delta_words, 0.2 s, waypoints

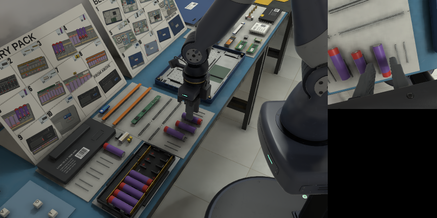R 80 650 694, 0 100 0, 52 0 86, 28. Camera 687, -1 68 74, 100 1 0

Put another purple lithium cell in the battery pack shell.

R down 12 away 1 tipaway 0
